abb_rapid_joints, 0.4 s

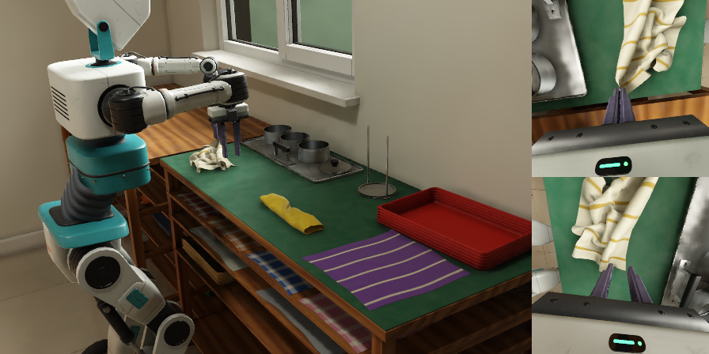R joints 92 -2 -97 69 -86 84 -13, 478 62 52, 0 0 -100, 99 -11 0, 34. L joints 87 47 -89 81 93 -86 -58, 534 276 56, -1 -9 -100, -100 3 0, 2. Torso joints 309. Base. Camera -401 -1705 702, 46 81 -35, 86 -51 -5
T_ROB_R: MoveAbsJ [91.8,-1.6,-97.0,69.4,-86.0,84.0,-13.2], vmax, fine, tool0;
T_ROB_R: g_MoveTo 34.0;
T_ROB_L: MoveAbsJ [87.0,46.8,-89.1,81.2,92.7,-85.8,-57.7], vmax, fine, tool0;
T_ROB_L: g_MoveTo 2.0;
Set_torso [309.1];
Set_base [0.0,0.0,0.0];

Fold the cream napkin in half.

T_ROB_R: MoveAbsJ [91.8,-1.6,-97.2,69.9,-86.0,83.8,-8.3], vmax, fine, tool0;
T_ROB_R: g_MoveTo 37.0;
T_ROB_L: g_MoveTo 0.0;
